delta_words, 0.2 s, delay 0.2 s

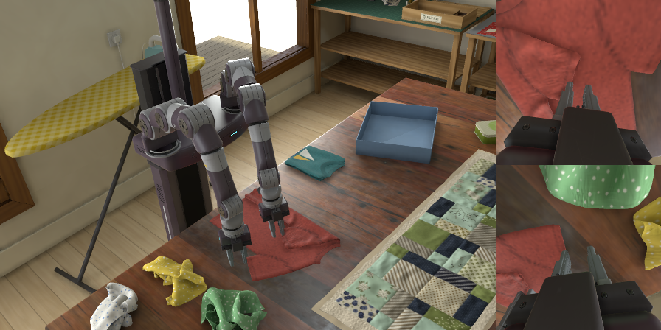R -131 1150 1148, 0 100 0, -98 0 -22, 33. L 4 1174 1295, 7 99 -8, -97 5 -25, 20. Base. Camera 1214, -5 56 83, 100 9 0

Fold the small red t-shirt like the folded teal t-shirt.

R right 5 down 4 tipaway 0 L left 6 up 8 away 1 tipaway 1 ccw 2 tipleft 1 B500500500
